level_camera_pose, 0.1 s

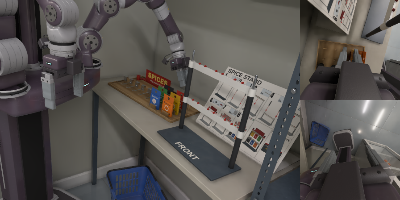R -202 318 673, 1 100 0, -47 1 -88, 94. L 212 436 1196, 30 87 -40, -78 -2 -63, 22. Base. Camera 601, 4 41 91, 99 -10 0
R450580418501600500453501412094 L553609549530587460422498437022 B500500500

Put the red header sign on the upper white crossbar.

L551610558530587460422498437022
